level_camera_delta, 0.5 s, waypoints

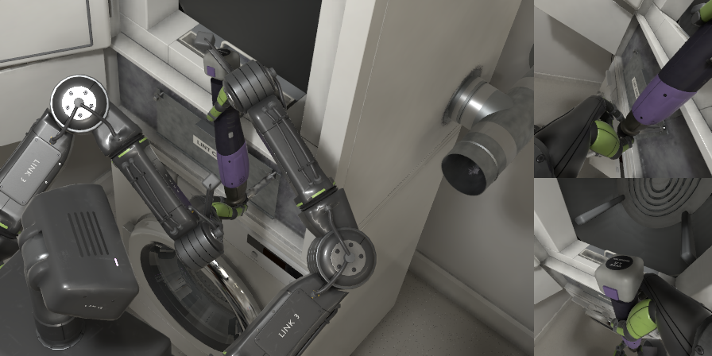R 11 1154 1059, -45 88 14, 57 16 81, 30, tips 16 21 124, 21 62 125, 4 69 126, -12 71 121, -27 86 109. L 43 1331 979, 68 50 53, 72 -36 -59, 12, tips 17 -30 124, 17 -67 125, 7 -46 63, -10 -43 56, -22 -41 51. Base. Camera 1583, 6 78 62, 100 -8 0

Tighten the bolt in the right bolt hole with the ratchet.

R502499500500500499485t501533488i500495499m501483493r500495499l500500500 L502500502500500500488t506470487i504532486m500500500r500500500l500500500
